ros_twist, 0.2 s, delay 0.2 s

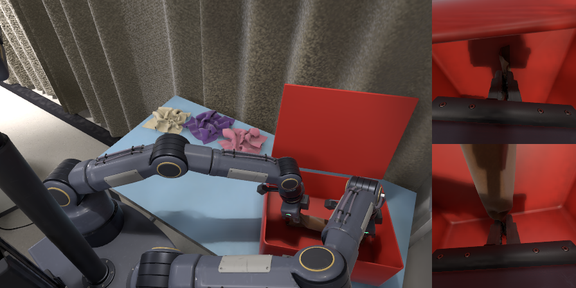R 579 -523 68, 21 -29 -93, 89 46 6, 6. L 487 -342 68, 16 -27 -95, 94 32 6, 6. Base. Camera -23 -434 868, 53 45 -72, 65 -76 0

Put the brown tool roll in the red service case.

right_twist: {linear: {x: 0.032, y: 0.018, z: -0.024}, angular: {x: 0.05, y: -0.06, z: 0.03}}
right_gripper: {position: 0.005}
left_twist: {linear: {x: 0.034, y: 0.017, z: -0.019}, angular: {x: 0.06, y: -0.08, z: 0.01}}
left_gripper: {position: 0.004}
cmd_vel: {linear: {x: 0.000, y: 0.000}, angular: {z: 0.00}}
